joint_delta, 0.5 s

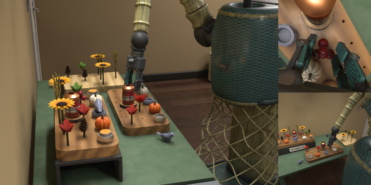R joints 155 20 3 136 -71 -15 46, 566 -259 111, 24 6 -97, 26 -97 1, 43. Torso joints 554. Camera 1636 1154 746, -58 -73 -35, -79 62 0

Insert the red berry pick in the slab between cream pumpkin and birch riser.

R494487493501489522514521
